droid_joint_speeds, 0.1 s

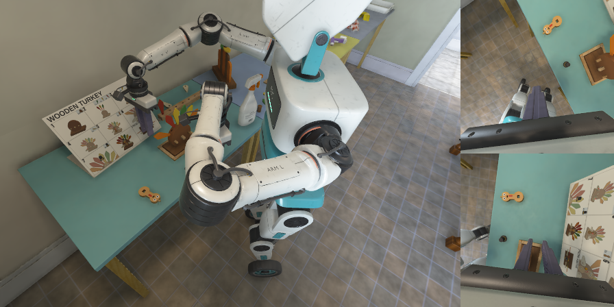R joints 105 12 -121 59 -58 72 -15, 586 -93 168, 0 9 -100, 80 -60 -5, 25. L joints 107 31 -94 126 -76 85 -57, 317 85 224, 0 0 -100, 50 -87 0, 0. Torso joints 401. Base. Camera 306 578 820, -6 -65 -75, -100 1 7

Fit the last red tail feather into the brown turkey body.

[-0.07, 0.90, 0.26, 0.30, 0.05, -0.22, -0.92, 0.80, 0.00, 0.02, 0.00, 0.01, 0.00, 0.00, -0.01, 1.00, 0.000, 0.000, 0.000, 0.00]
